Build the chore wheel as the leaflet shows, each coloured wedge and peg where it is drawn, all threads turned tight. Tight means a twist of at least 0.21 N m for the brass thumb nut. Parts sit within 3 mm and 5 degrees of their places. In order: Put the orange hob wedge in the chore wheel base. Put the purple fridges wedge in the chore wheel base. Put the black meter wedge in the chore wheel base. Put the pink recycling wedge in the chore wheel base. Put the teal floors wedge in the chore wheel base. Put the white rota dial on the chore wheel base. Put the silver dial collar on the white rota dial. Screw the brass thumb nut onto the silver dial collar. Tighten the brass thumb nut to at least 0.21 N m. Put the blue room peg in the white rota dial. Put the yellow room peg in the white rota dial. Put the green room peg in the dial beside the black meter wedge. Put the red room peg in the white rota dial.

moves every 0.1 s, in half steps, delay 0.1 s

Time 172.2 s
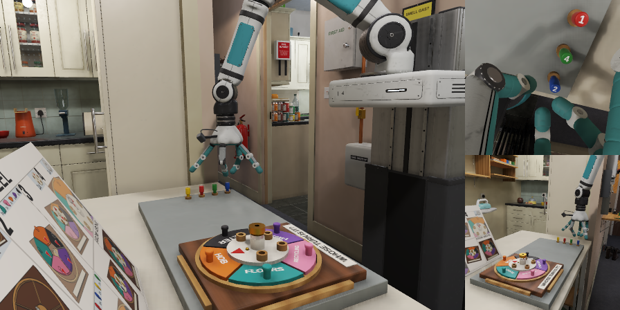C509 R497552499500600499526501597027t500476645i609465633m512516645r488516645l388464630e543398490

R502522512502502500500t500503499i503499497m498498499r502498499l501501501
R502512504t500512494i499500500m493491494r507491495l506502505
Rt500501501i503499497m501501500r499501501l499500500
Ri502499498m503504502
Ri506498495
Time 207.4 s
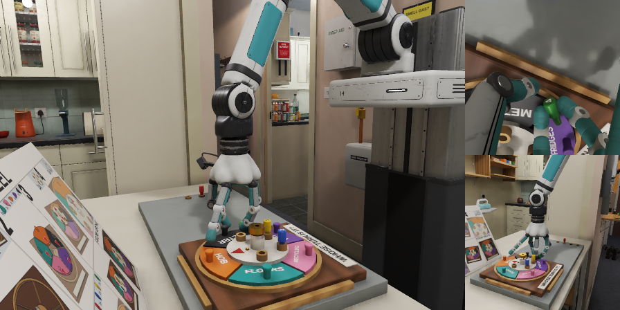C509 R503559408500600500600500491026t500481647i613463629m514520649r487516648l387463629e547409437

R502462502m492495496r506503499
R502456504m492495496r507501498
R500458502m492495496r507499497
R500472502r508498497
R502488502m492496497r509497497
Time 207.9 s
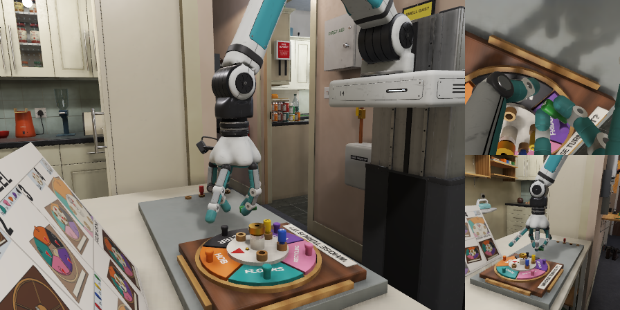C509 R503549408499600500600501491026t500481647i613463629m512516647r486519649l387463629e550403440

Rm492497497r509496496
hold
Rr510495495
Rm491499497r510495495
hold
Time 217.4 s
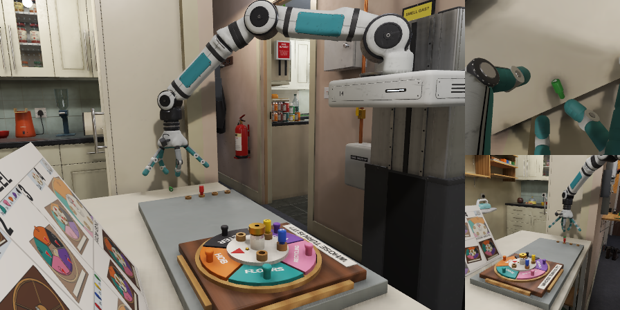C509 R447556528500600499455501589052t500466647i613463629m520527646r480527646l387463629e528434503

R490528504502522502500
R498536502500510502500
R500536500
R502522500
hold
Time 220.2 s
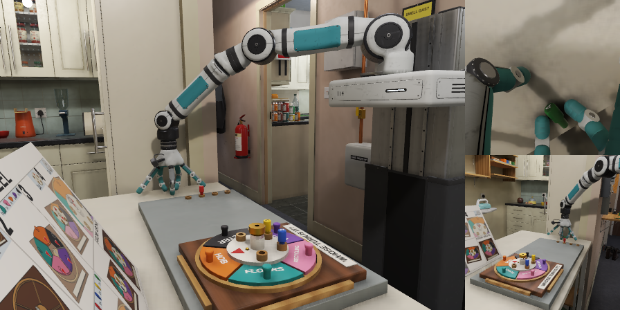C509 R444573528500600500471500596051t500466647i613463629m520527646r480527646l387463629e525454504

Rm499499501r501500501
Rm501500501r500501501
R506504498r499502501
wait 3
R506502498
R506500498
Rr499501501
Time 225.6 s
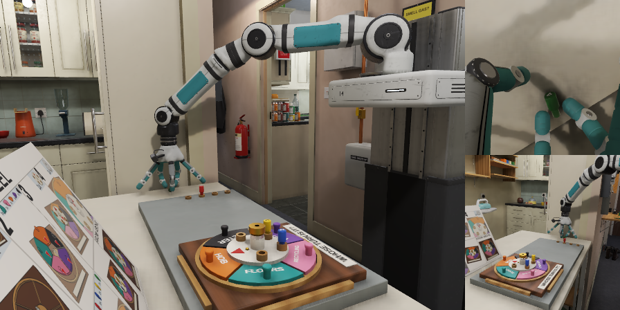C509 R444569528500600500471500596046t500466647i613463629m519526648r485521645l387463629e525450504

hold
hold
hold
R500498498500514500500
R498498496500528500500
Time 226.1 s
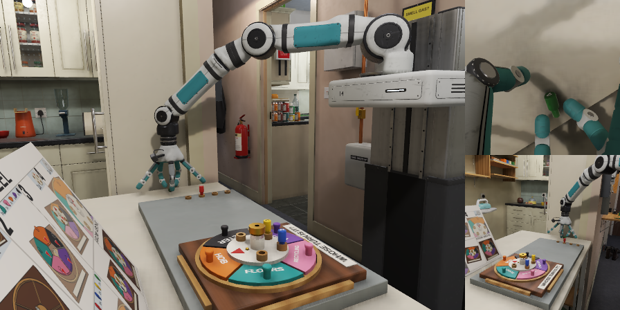C509 R444569528500600500472500596050t500466647i613463629m519526647r481526646l387463629e525450504

R496500494500532500500
R496500494500532500500
R496504494500526502500
R498508496500518502500
R502508498500510500500
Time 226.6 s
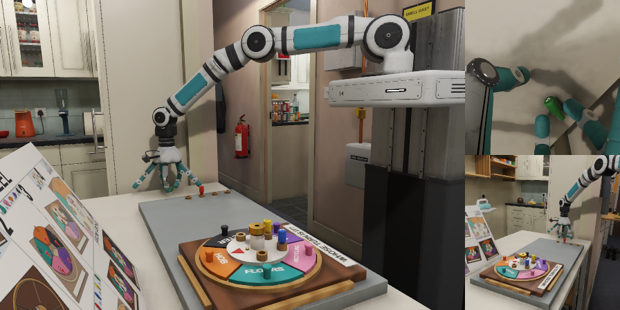C509 R442570527500600500500500600050t500466647i613463629m519526647r481526646l387463629e525452503

R502508498
R502506498
hold
R502498500
hold
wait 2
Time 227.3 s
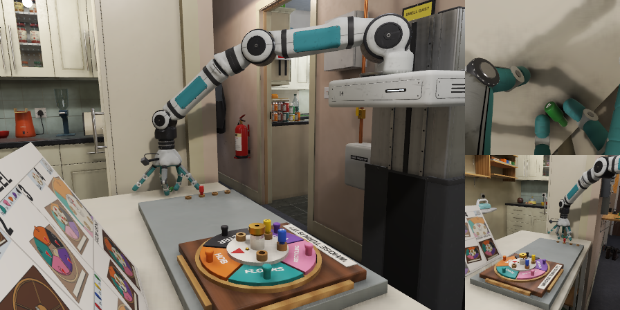C509 R442572527500600500502500600050t500466647i613463629m519526647r481526646l387463629e525455503

hold
hold
R504498500
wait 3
Rm497495501r504495501
hold
Rm496495501
Rm496495500r504494500
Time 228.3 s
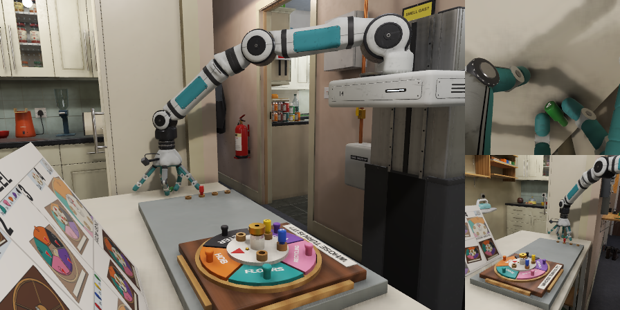C509 R442573527500600500502500600046t500466647i613463629m518524648r483523647l387463629e525455503

Rm495495500r504494499
Rm495494499
Rm494493498r504496499
Rm492491496r505496498
Rm492493495r507497498
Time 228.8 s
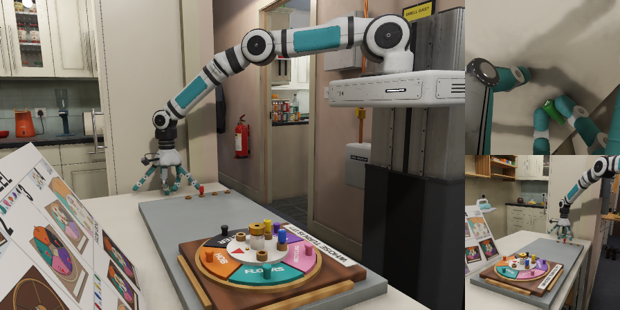C509 R442572527500600500502500600036t500466647i613463629m513517648r486517647l387463629e525455503

Rm493497496r509498497
Rm494503498r511499496
Rm495509499r511500496
R502496500m496510500r511500496
R502494500
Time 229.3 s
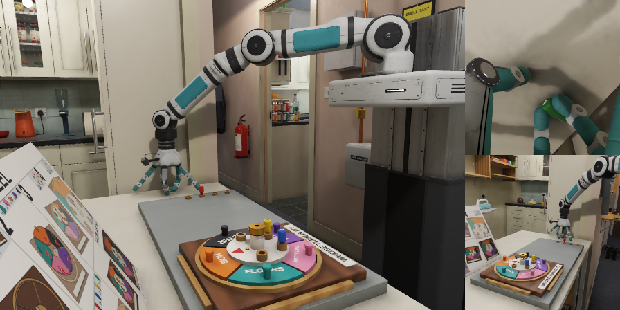C509 R442573527500600500502500600034t500466647i613463629m513515646r488516647l387463629e525455503

R502492498
R502490498
R502488498
R504486500
R504486500
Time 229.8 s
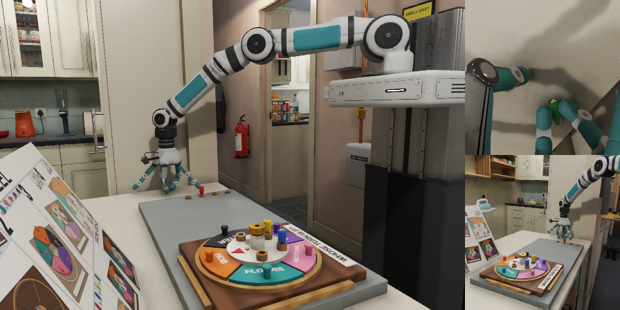C509 R442571527500600500502500600037t500466647i613463629m514525648r491515645l387463629e525453503

R502488500
R502490498
R502492498
hold
hold
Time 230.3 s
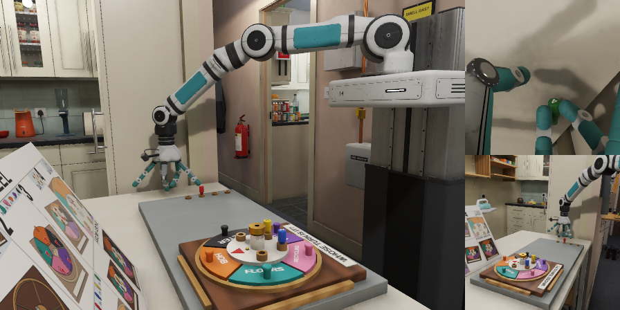C509 R442569527500600500502500600037t500466647i613463629m514525648r492514645l387463629e525451503

R506502492r495503502
R508508486m495498498r493502502
R512508476r493502502
R514506470r496502502
R516504466r501501501
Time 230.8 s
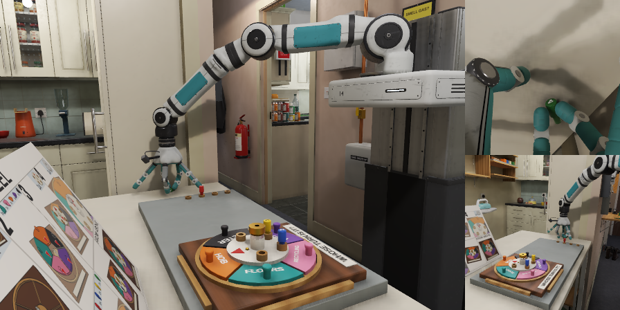C509 R444570524500600500502500600038t500466647i613463629m509524646r486516646l387463629e525450502

R518502466m500499500
R516500470r503499499
R512500476
R506500488
Rr501500500
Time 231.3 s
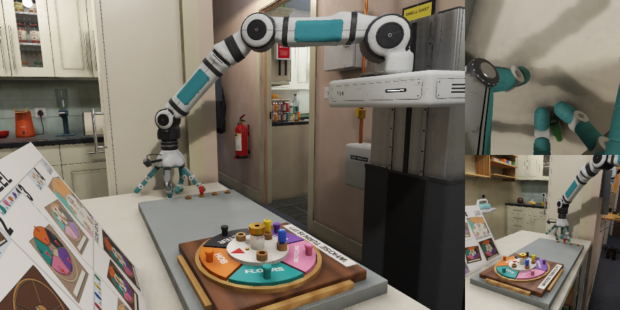C509 R447572516500600500502500600037t500466647i613463629m509523646r487516647l387463629e524444498

R502500500
hold
hold
hold
hold
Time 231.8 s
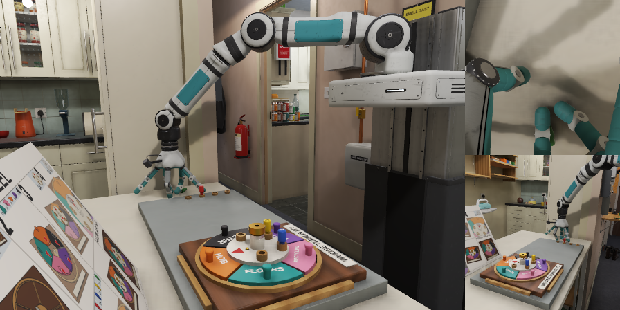C509 R447572516500600500502500600037t500466647i613463629m509523646r488517647l387463629e524445498

R504494500
R504480500500502500500
R506466504500510500500
R514470520500536500500
R524486534500558500500
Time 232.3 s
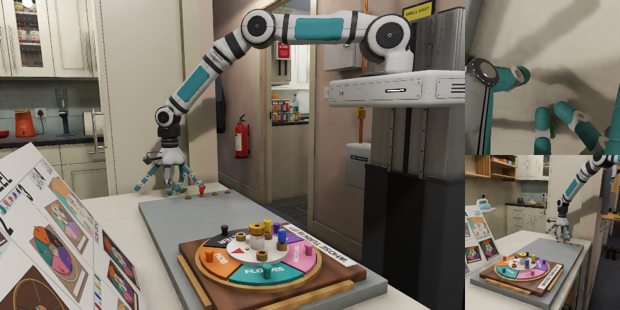C509 R448568516500600500506500600037t500466647i613463629m509523646r488517647l387463629e525441498

R524496534500556500500
R518500524500540500500
R510500512500520500500
hold
R502496498502500500500
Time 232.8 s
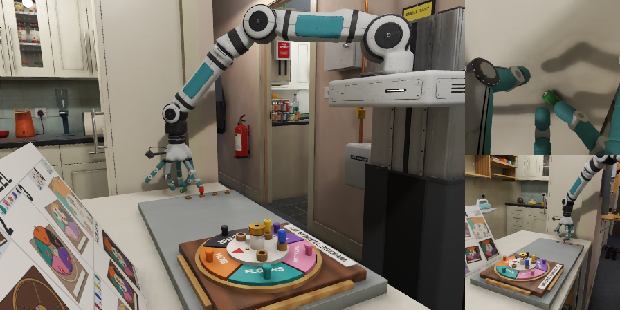C509 R452567523500600499545501589037t500466647i613463629m509523646r488517647l387463629e527438502

hold
hold
Ri502499498m505500500r498502500
Ri497501503
Ri495502505m505500500
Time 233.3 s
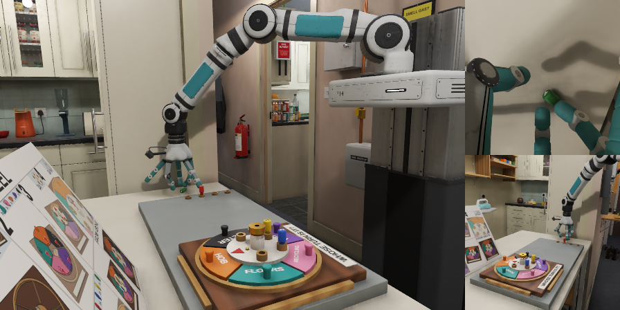C509 R452567523500600500545500589038t500466647i613463629m511522646r487517647l387463629e527438502

Ri495502505m504501500r499502500
Ri495502505m504502500r499502500
Ri496501503r499502500
Ri497501503m503503501r498502500
Ri497501503m502503501r498502500
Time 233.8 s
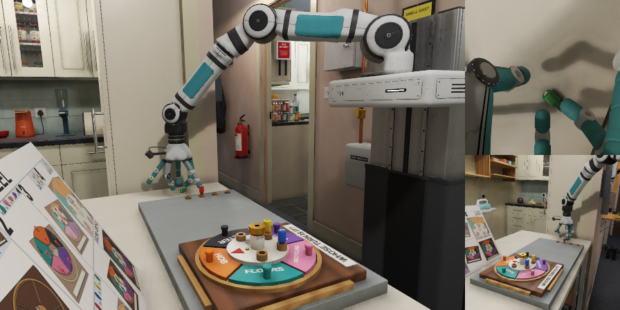C509 R452567523500600500545500589043t500466647i606466635m517524646r486520647l387463629e527438502

Ri497501503r498502500
Ri499500500r499502500
Rr499502500
Ri502499498r499502500
Ri502499498r498502500l498500498
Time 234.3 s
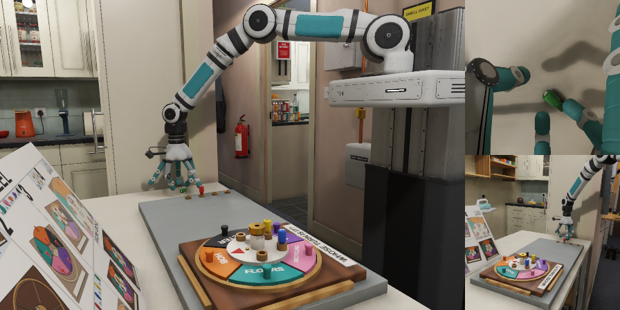C509 R452567523500600500545500589047t500466647i601467639m519526647r483523647l387463629e527438502

Ri502499498r498502500l504501503
Rr498503500l505502505
Ri502499498
Ri503499498l505502504
Ri503500498l505502504
Ri502500498l504501504
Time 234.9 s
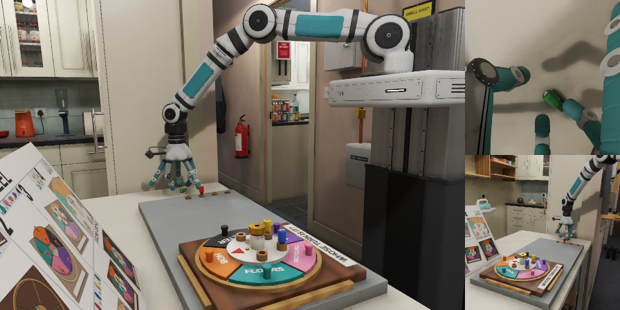C509 R452567523500600500545500589050t500466647i599468641m519526647r481526647l393465635e527438502

Ri502500498l506502504
Rl505501503
Ri498500501l499500499
Ri496501502l498499498
Rl498499498
Ri497501502l498499498
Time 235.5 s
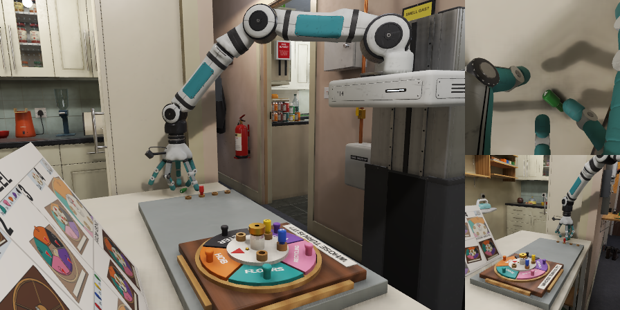C509 R452567523500600500545500589050t500466647i599468640m519526647r481526647l400468640e527438502

Ri497501501l498500499
R502500498500492500500l498500499
R504504496500486500500
R504510496500486500500i498501501l498499499
R504512498500488500500
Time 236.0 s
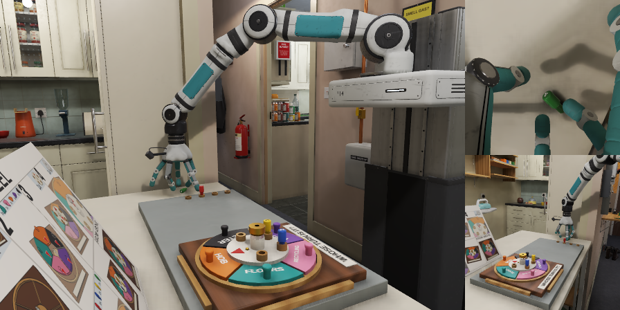C509 R452568523500600500540500592050t500466647i594469642m519526647r481526647l402468641e526438502

R504514498500492500500
R504514500
R502510500
R502506500
hold
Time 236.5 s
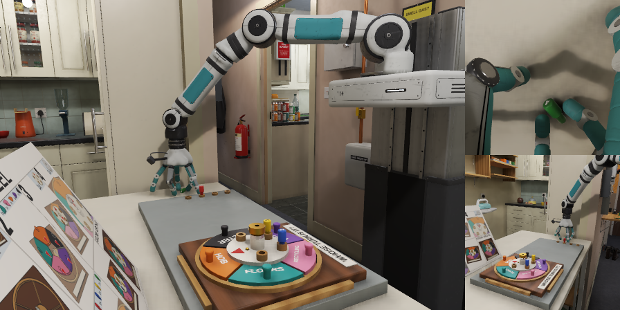C509 R452572523500600500534500594050t500466647i593470643m519526647r481526647l402468641e526441502

hold
R502498498
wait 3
Rm499498500r501498500
hold
hold
Rm499498500r501499500
Rr501499500
Rm499498500r501499500
Rr501499500
Rm499499500r501498500
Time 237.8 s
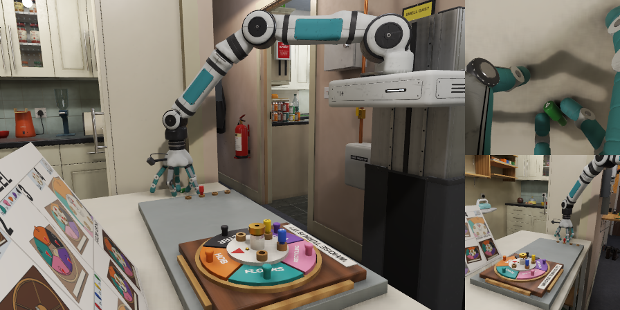C509 R452572523500600500534500594046t500466647i593470643m517523647r483524647l402468641e526442502

Rm499499500
Rm499499500r501498500
Rm499499500r501499500
Rm499498500r501499500
Rr501499500
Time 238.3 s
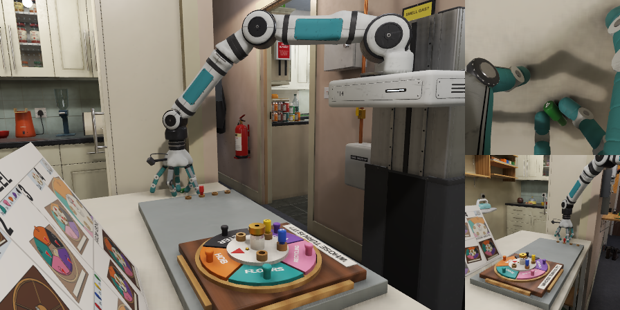C509 R452572523500600500534500594043t500466647i593470643m516522647r484522647l402468641e526442502

Rm499498500r501499500
Rm499498500r501499500
Rm498498500r501499500
Rr501499500
Rr501498500
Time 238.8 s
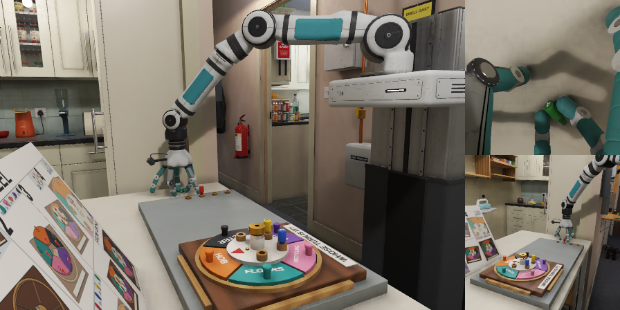C509 R452572523500600500534500594040t500466647i593470643m514519647r485520647l402468641e526442502

hold
Rr502499500
Rm498499499r502499500
Rm497498499r503499500
hold
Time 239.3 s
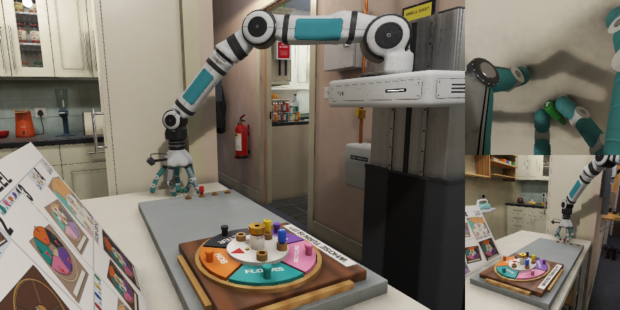C509 R452572523500600500534500594038t500466647i593470643m514518647r486519647l402468641e526442502

Rm497499499r504499499
hold
Rm497500499r504499498
Rm497501499
hold
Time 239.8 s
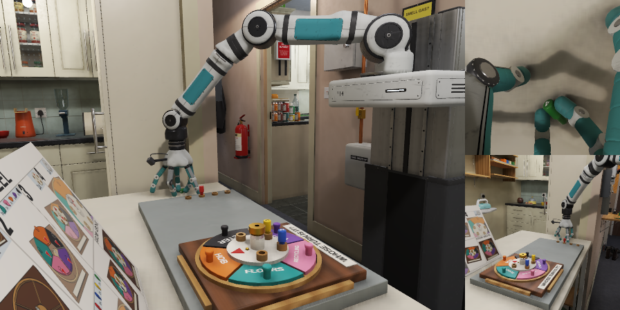C509 R452572523500600500534500594037t500466647i593470643m513517646r486518647l402468641e526442502

hold
R502494500
R502492500
R502490500
R504490500
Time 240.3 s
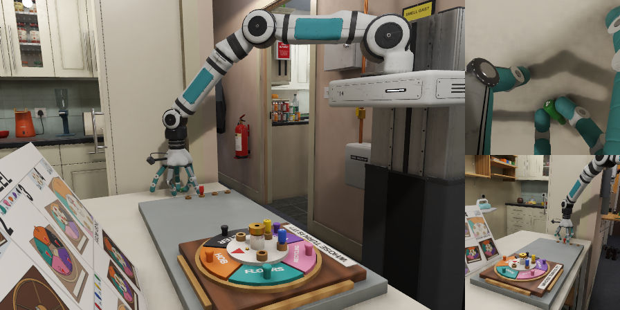C509 R452572523500600500534500594037t500466647i593470643m513518646r487518647l402468641e526441502

R502492500
hold
R502496498
hold
R502496498500498502500
R502492500500488502500
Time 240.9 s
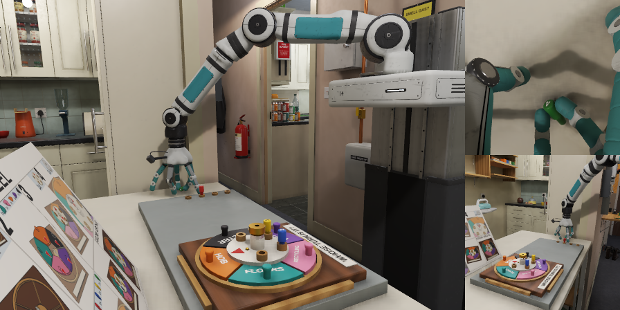C509 R452571523500600500534500594037t500466647i593470643m513518646r487518647l402468641e526440502

R504484500500476500500
R502480500500470500500
R502480500500468500500
R504484500500466500500
R506486500500464500500
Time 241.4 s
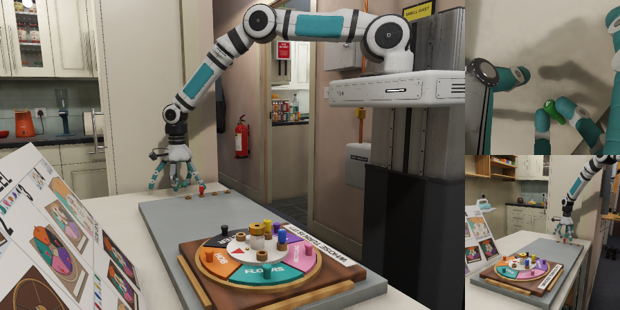C509 R452567523500600500513500599037t500466647i593470643m513518646r487518647l402468641e527437502

R508490500500462500500
R508494500500458500500
R510498502500454500500
R512498502500452500500
R512496502500448500500
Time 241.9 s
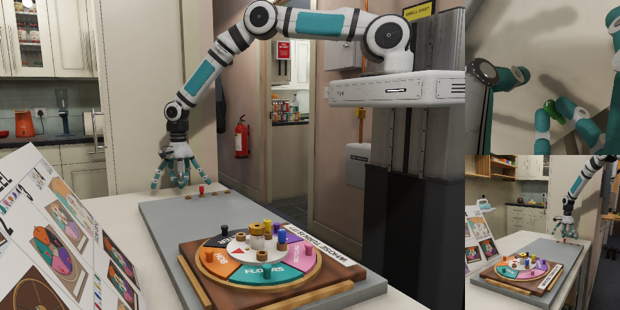C509 R454566523500600500474500597037t500466647i593470643m513518646r487518647l402468641e527435502

R510494502500444500500
R512496502500440500500
R514498502500436500500
R516496502500432500500
R516496504500428500500
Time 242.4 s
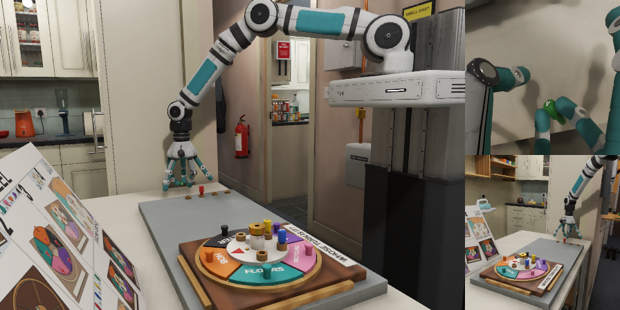C509 R457565524500600500427500568037t500466647i593470643m513518646r487518647l402468641e528432503

R516496504500424500500
R516496504500422500500
R516496504500420500500
R516496504500416500500
R518494502502414500500
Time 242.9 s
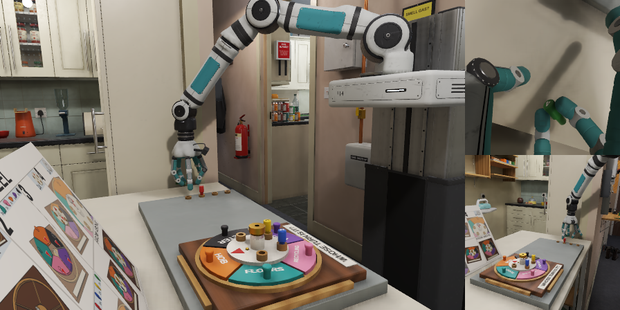C509 R461565525500600500400500502037t500466647i593470643m513518646r487518647l402468641e529430504

R518494502502412500500
R518496504500412500500
R518496504500412500500
R518496504500412500500
R518496502500412500500
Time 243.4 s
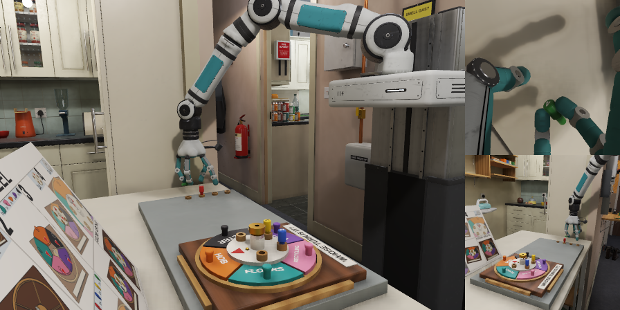C509 R465564526500600500432500427037t500466647i593470643m513518646r487518647l402468641e531426505

R522494500502416500500
R530490496508422498500
R546482482520436498500
R562478468530452500500
R560478468530464502500
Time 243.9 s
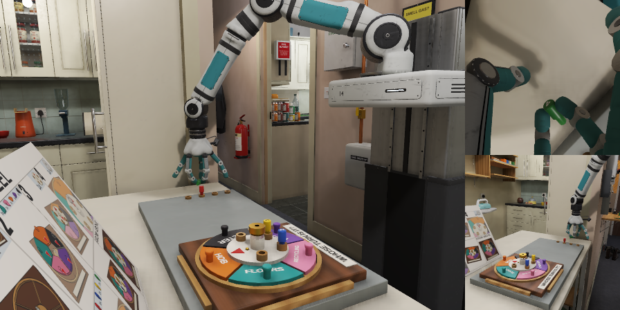C509 R472562526500600507500507400037t500466647i593470643m513518646r487518647l402468641e533419502

R550480474524470502500
R544484478520474502500
R538486480520478504500
R534488482518480506500
R534488482518480506500
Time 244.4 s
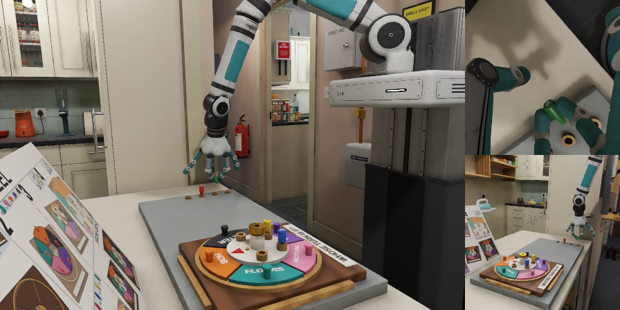C509 R486558519491595529528530409037t500466647i593470643m513518646r487518647l402468641e537407492

R528488482522486506500
R518492480528494510500
R512494480532498514500
R510494478536500516500
R512492476540500518500
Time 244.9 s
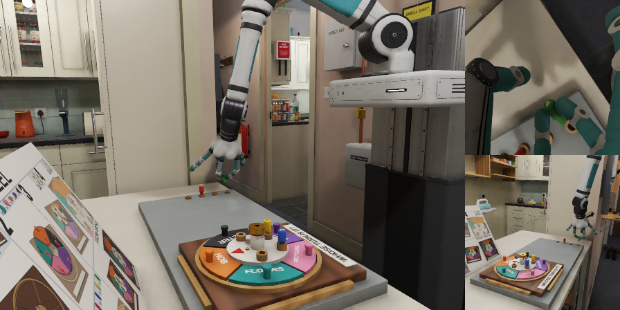C509 R491555514480585548534552422037t500466647i593470643m513518646r487518647l402468641e537405482

R512492474544500518500
R512492474542500518500
R512494476540500518500
R512496480538500516500
R510498482532500512500
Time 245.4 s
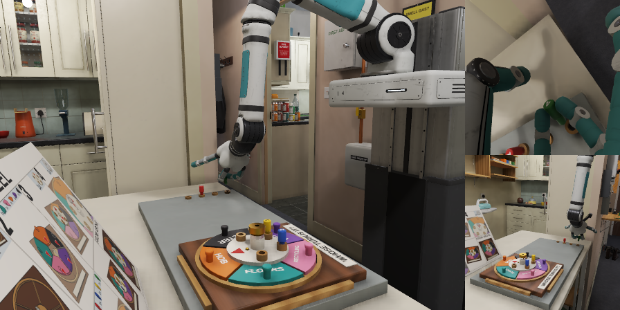C509 R494552508467556576522583448037t500466647i593470643m513518646r487518647l402468641e532417464

R508504488524500510500
R506514494516500508500
R504522498
R502522502
R500512502500500500500
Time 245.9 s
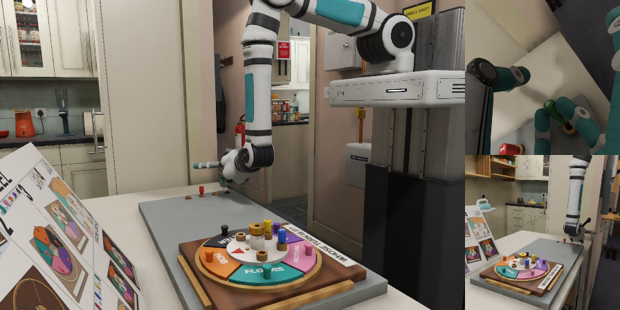C509 R495555505463538585515593465037t500466647i593470643m513518646r487518647l402468641e529430455

hold
hold
hold
hold
R500500504
hold
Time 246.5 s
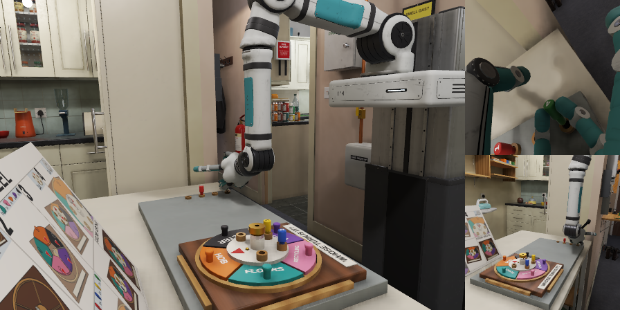C509 R495556505463537585515593466037t500466647i593470643m513518646r487518647l402468641e528431455

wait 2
R502500500
R504504498
R504506498
R502506498
R502506500
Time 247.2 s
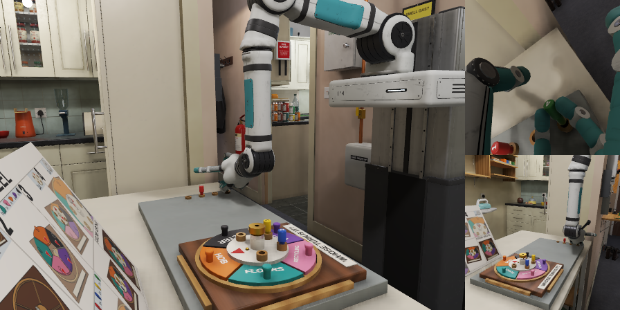C509 R495557505463537585515593466037t500466647i593470643m513518646r487518647l402468641e528432454

R502506500
R502506500
R502504500
hold
Rm501500501r499500501
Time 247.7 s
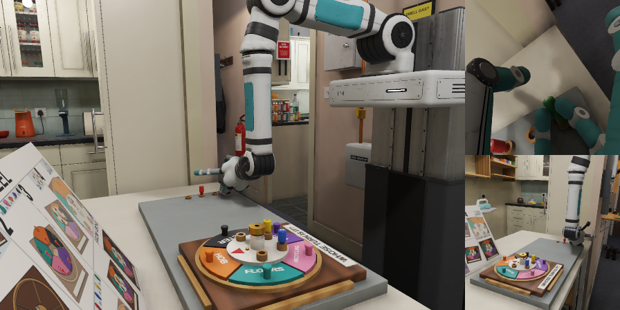C509 R495559504463537585515593466036t500466647i593470643m512518646r488518646l402468641e528434454

Rm501498501r498500501
Rm502498500
Rm501499500r499500500
Rt500505500i512496493m503505500r497505500l493498495
Rt500506500i519493487m503506500l488496490
